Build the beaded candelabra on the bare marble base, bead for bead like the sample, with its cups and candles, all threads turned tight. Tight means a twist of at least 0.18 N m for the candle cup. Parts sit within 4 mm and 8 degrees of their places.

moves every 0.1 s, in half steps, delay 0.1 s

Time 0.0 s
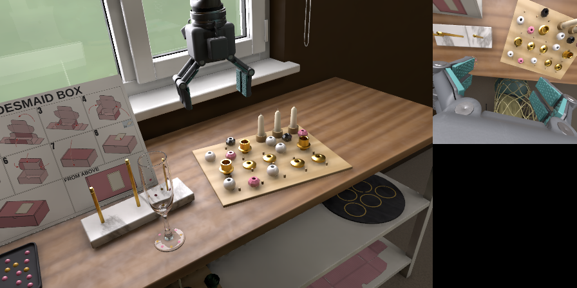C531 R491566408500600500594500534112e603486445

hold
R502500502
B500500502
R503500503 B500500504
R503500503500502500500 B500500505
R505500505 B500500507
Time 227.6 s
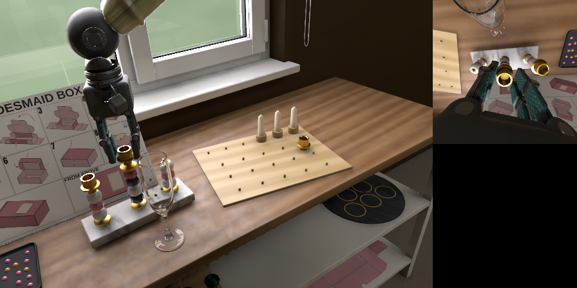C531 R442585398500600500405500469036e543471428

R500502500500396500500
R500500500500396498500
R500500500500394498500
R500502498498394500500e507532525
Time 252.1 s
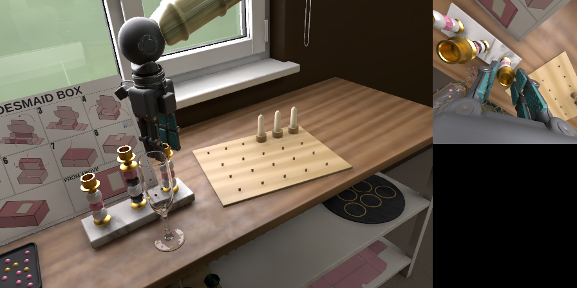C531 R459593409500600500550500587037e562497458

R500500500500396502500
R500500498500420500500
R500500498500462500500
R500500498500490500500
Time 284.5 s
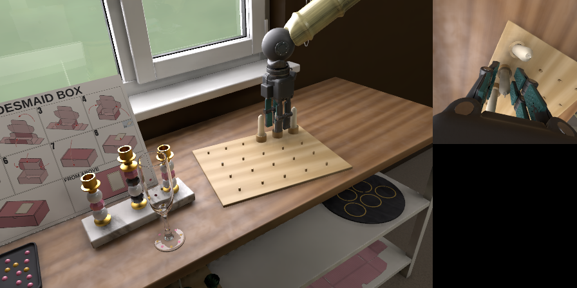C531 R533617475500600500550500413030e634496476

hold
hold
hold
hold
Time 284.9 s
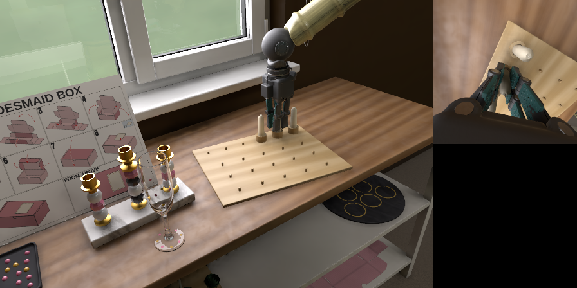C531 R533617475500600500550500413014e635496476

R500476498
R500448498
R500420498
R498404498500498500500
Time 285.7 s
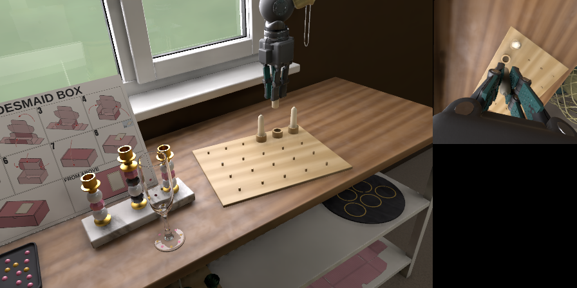C531 R530590473499600500560500420014e642486472

R430468443500468500500
R420478435500464500500
R415482430500464500500
R413482429500464500500
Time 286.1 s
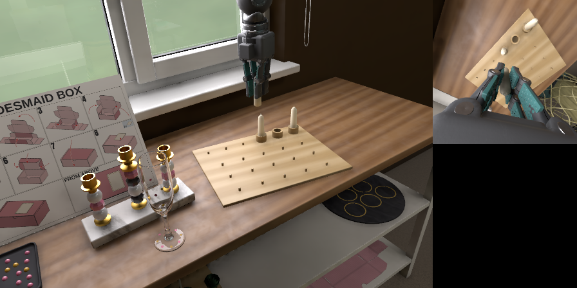C531 R515584460501600500578500437014e627481471

R415482430498464502500
R415482430498464502500
R415482430500464502500
R415482430500464500500
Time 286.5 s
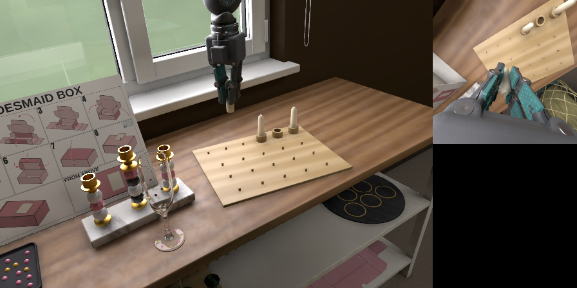C531 R496580445500600500592500461014e607478468

R415480430498464500500
R415482430498464502500
R415482430500464502500
R417482430500464502500
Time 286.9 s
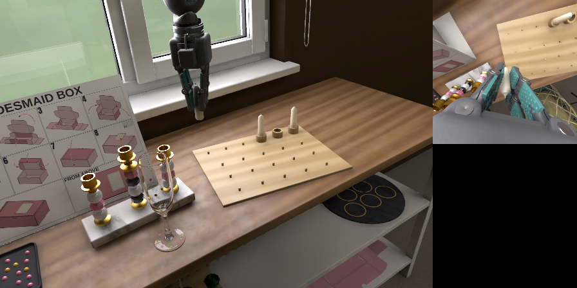C531 R475575428500600500600500491014e583477460

R415482430500464502500
R415482430500464500500
R415482430500464500500
R415482430498464502500
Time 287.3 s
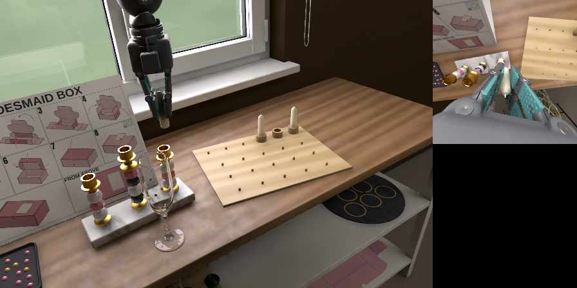C531 R459572415501600500599499515014e569479454

R417482430498464502500
R418482432500464502500
R418482432500464502500
R418484434500466502500
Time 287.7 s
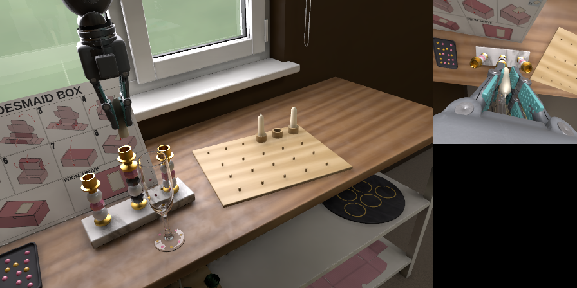C531 R438567398500600500589500545014e547483441

R430498442500476502500e434516443
R445516453500486502500
R463540469
R480560484
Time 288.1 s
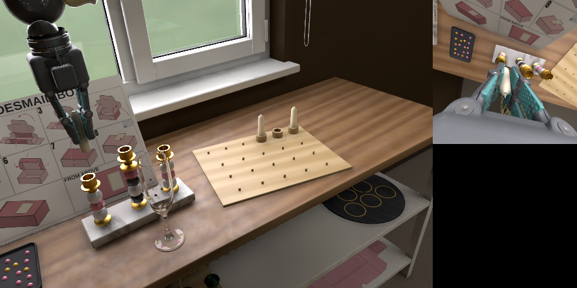C531 R426569388500600500583500556014e536487432

R492560493
R498544500
R502524500500500500500
hold
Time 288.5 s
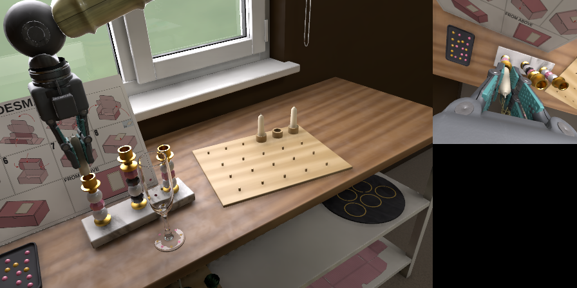C531 R424581386500600500583500556014e532494430

hold
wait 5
R500502500
R502506500
R502508500
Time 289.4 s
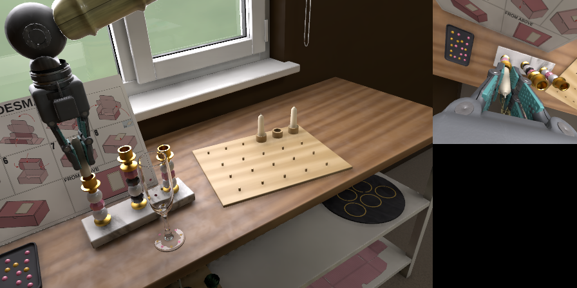C531 R424581386500600500583500556014e532494430

R500510500
R500512500
R500512500
R500510500
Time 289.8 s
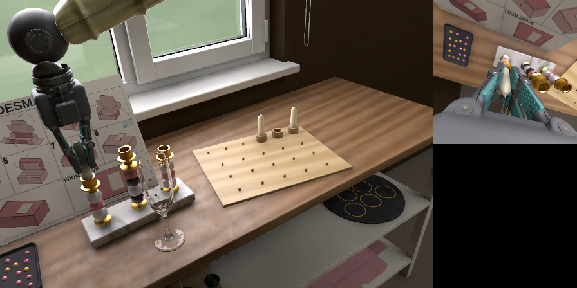C531 R424583387500600500583500556014e532495431

R502510500
R502510500
R500510500
R500510500
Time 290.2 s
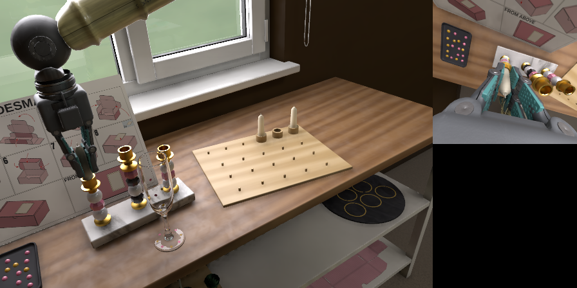C531 R425585387500600500583500556014e531496431

R500508498
hold
hold
R500500500500500500519
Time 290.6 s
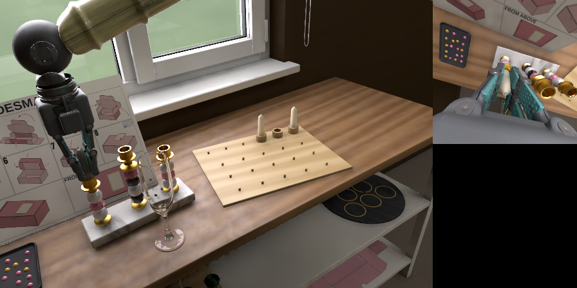C531 R424587386500600500583500556014e531497431

hold
hold
hold
hold
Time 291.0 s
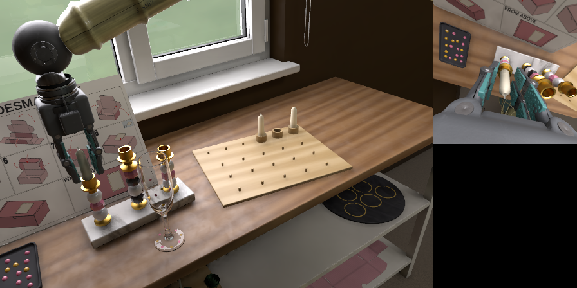C531 R424587387500600500583500556033e531497431

hold
R500478500
R500452500
R502428500
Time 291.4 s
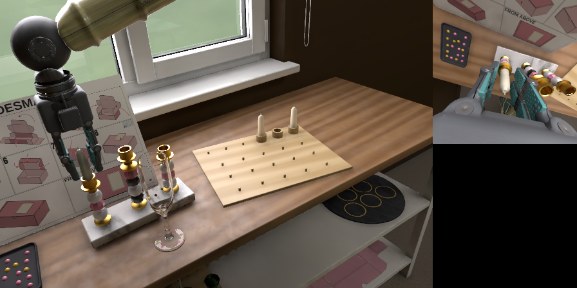C531 R424584387500600500583500556033e531496431

R505420503e516456497
R510428510
R523448520
R538476535
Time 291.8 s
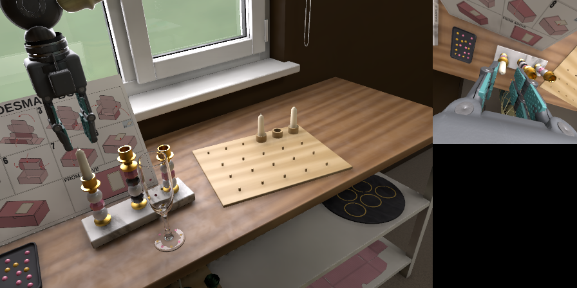C531 R427567389500600500583500556033e537486432

R553498548
R566514557
R573522564
R578526567
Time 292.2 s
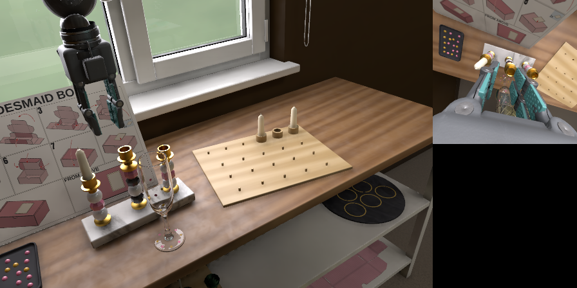C531 R439569399500600500583500556033e546485440

R578526569e573498556
R576528567
R576526565
R578528569
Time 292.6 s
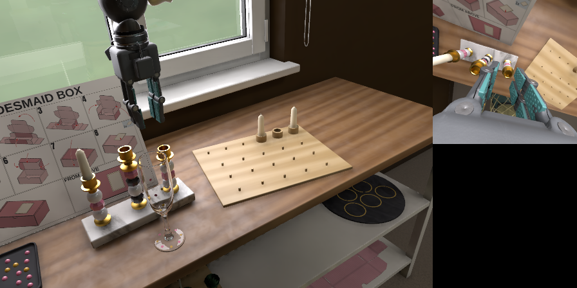C531 R456574414499600500583500556033e562485453

R578526569
R578526567
R576526565
R576526565
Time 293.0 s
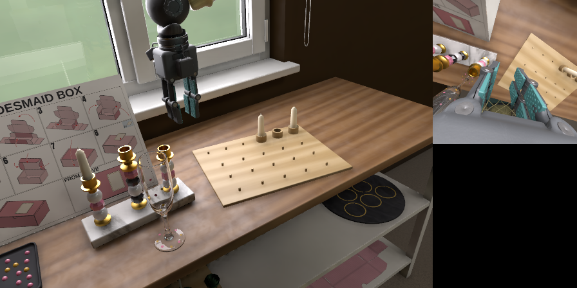C531 R475581431499600500583500556033e584488466

R578526569
R578526569
R576526567
R576526565
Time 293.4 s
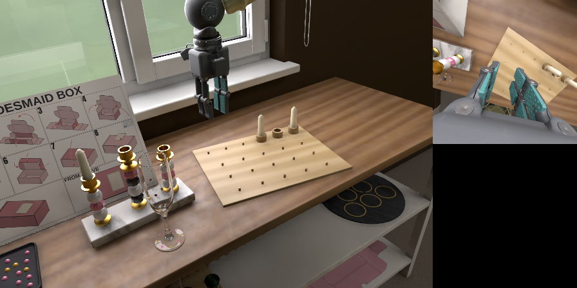C531 R492587446499600500583501556033e603492472

R576526567
R578528567
R578528567
R571526562
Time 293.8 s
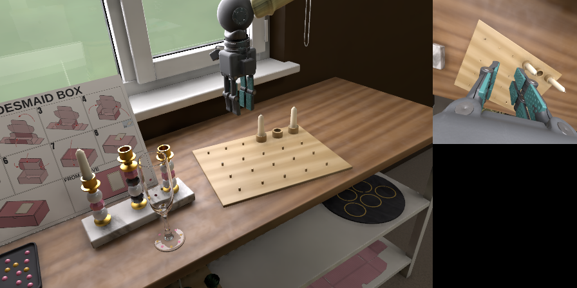C531 R509593461499600500583501556033e622497476

R563526554
R545526539
R527522523
R510514510
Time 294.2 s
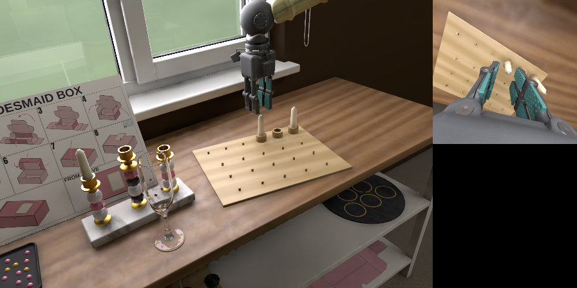C531 R519598470499600500583501556033e631500477

hold
hold
R500498498
hold
hold
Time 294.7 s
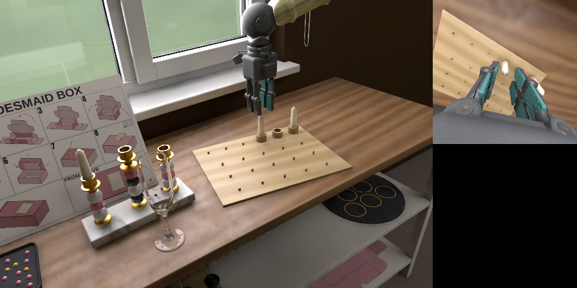C531 R520600470500600500583500556033e633501478

R502522498
R502548498
R502560500
R500558500
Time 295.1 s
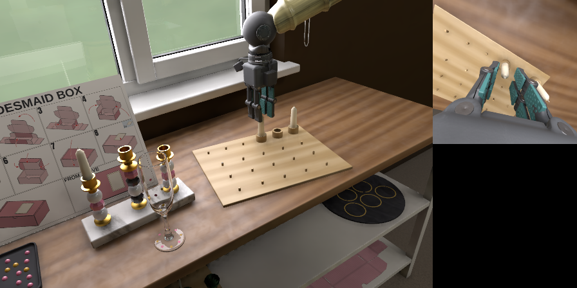C531 R520608470500600500583500556033e631504478

R502550498
R500538498
R500522500
hold
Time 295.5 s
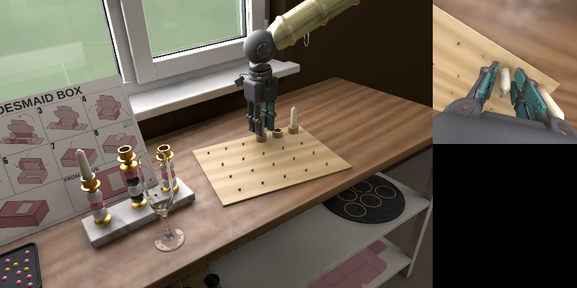C531 R520617470500600500583500556033e628507479

hold
R500496498500500500474
hold
hold
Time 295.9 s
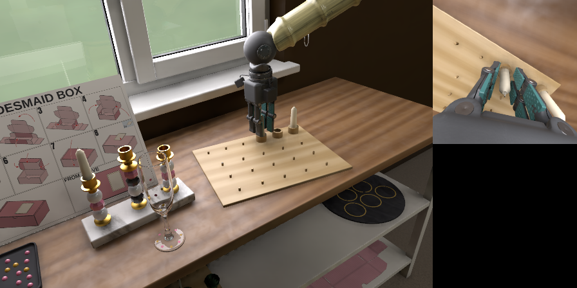C531 R520617470500600500583500556021e628507479

hold
hold
hold
R500476498
R497452497
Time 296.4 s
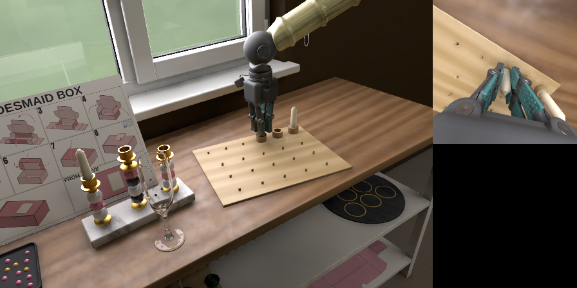C531 R520615470500600500583500556015e629506479

R484440485
R467444468
R444450451
R429454436e430476491
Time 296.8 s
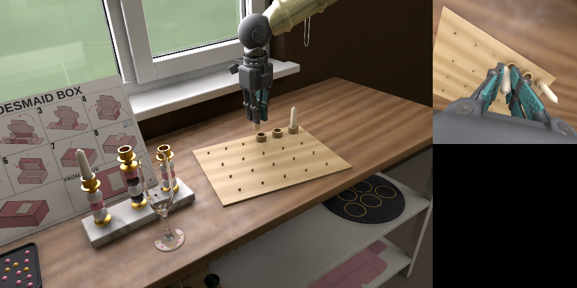C531 R515604466500600500583500556015e627502478

R423456429
R423460429
R423460429
R423460429
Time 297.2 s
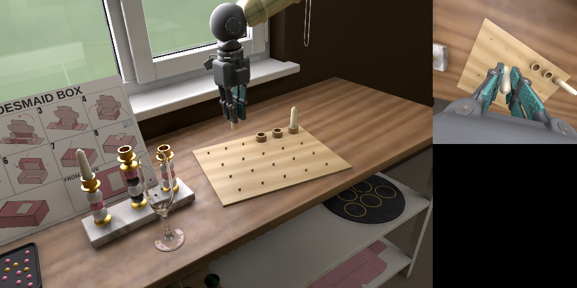C531 R499595451500600500583500556015e610496475

R423460429
R421458427
R423458429
R423460429
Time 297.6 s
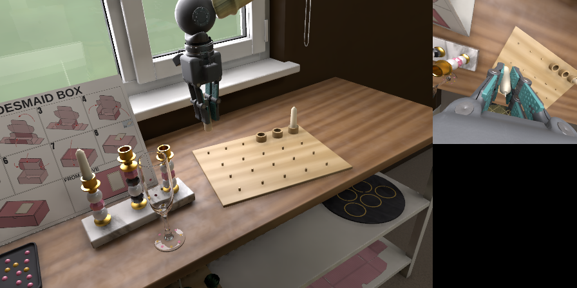C531 R480585433500600500583500556015e588489467

R424460431
R423460429
R423460429
R423460429
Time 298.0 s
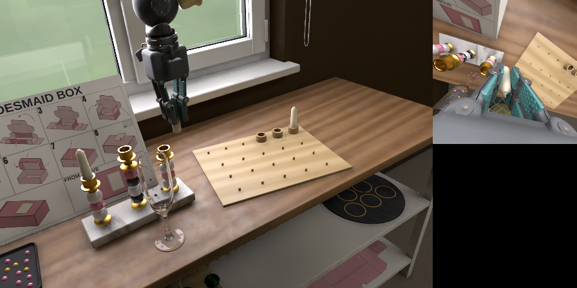C531 R463576417501600500583500556015e570485458

R423460429
R424462431
R435478438
R449496452
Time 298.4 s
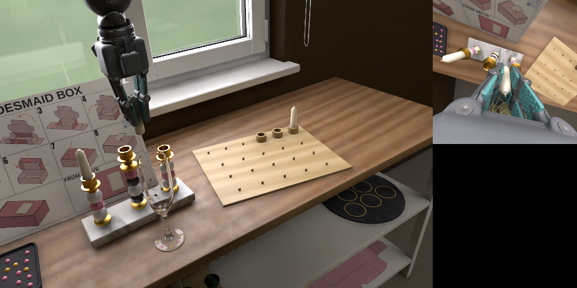C531 R448569404501600500583499556015e558483449

R467516470
R484526485
R495520495
R500506500
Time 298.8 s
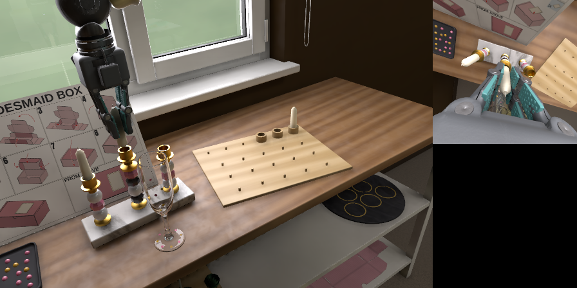C531 R442573398500600500583500556015e549486443

hold
hold
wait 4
R502502498
R503506497
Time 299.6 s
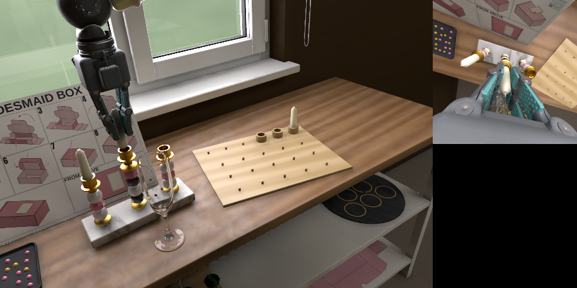C531 R442573398500600500583500556015e549486444

R503508497
R502510498
R500510498
R500510500
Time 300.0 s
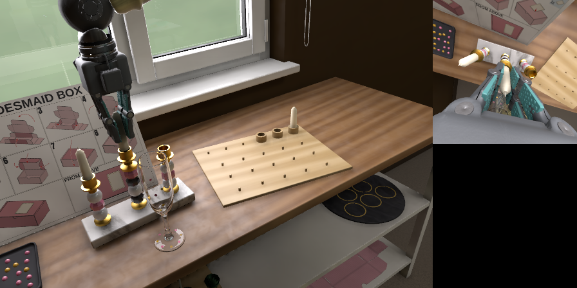C531 R442574398500600500583500556015e549487444

R502510500
R502512500
R500512498
R500512498
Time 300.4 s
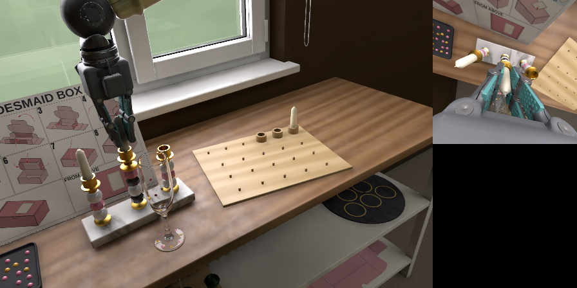C531 R442577398500600500583500556015e548488444

R500510498
R500508500
hold
hold
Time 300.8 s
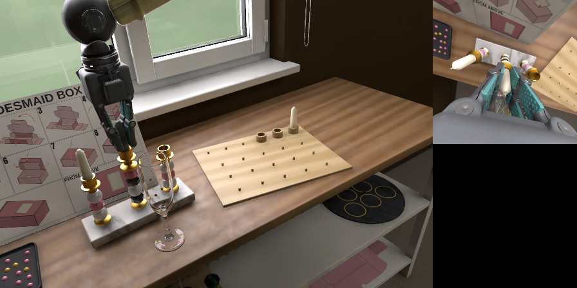C531 R442579398500600500583500556015e548489444

R500500500
hold
hold
hold
R500500500500500500518
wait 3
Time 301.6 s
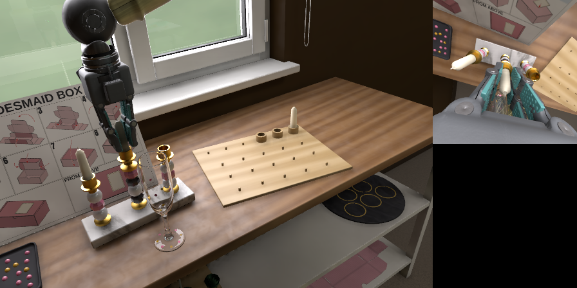C531 R442579398500600500583500556029e548489444

hold
hold
R500476498
R500450500
R502424502
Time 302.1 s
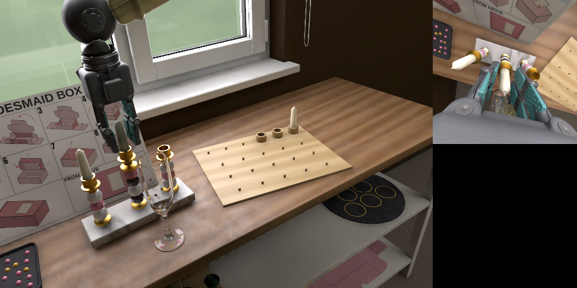C531 R442577398500600500583500556033e548488444

R505414503
R515424511
R530444524
R550476540
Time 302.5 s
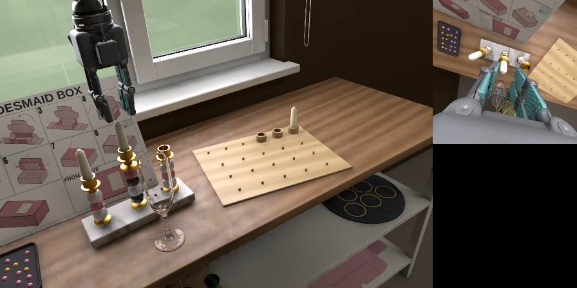C531 R445559400500600500583500556033e555479445

R564500552
R577516561
R584522566
R584524568
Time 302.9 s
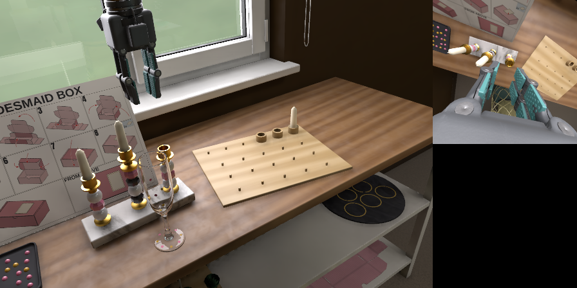C531 R460559412500600500583500556033e572479456

R582526566e585506545
R584528566
R584530566
R582532566
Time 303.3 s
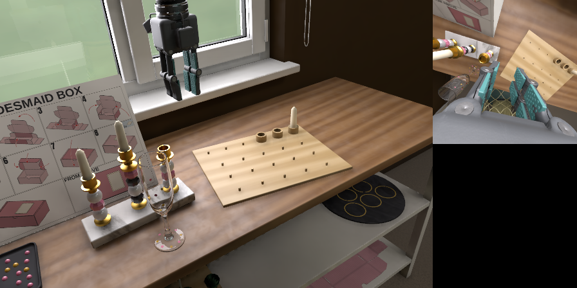C531 R476565424500600500583500556033e586481463

R581532564
R581534562
R581536562
R581536564
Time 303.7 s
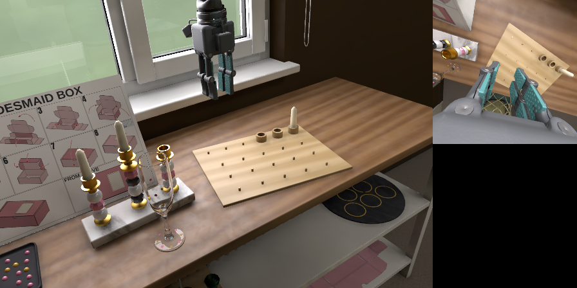C531 R494572439500600500583500556033e606486471

R580538565
R579538563
R579538563
R581538562
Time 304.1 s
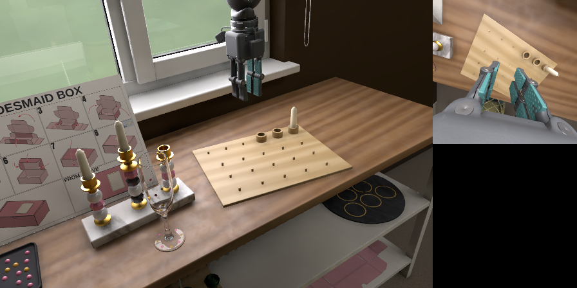C531 R514581455500600500583501556033e631494476

R581538564
R581538562
R579538561e582542499
R576538559
